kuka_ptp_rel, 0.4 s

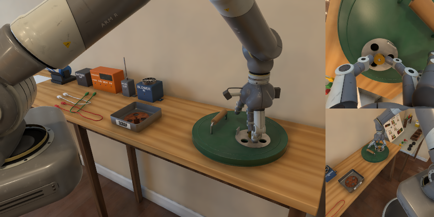R joints 16 54 24 82 -40 58 -56, 702 -3 933, 0 0 -100, 55 83 0, 29, tips 0 -28 176, 30 123 158, 0 24 178, -30 120 161. Torso joints 851. Camera 146 -482 1379, 39 81 -44, 88 -47 -8

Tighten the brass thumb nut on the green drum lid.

PTP_REL {A1 -4.74, A2 -1.43, A3 -7.47, A4 0.04, A5 8.32, A6 -1.75, A7 35.41}
GRIP(11.2)
SET_thumb({thumb_x 0.0, thumb_y 6.0, thumb_z -2.0})
SET_index({index_x 0.0, index_y -9.8, index_z 7.8})
SET_middle({middle_x 0.0, middle_y -9.0, middle_z -3.4})
SET_ring({ring_x 0.0, ring_y -12.4, ring_z 9.8})
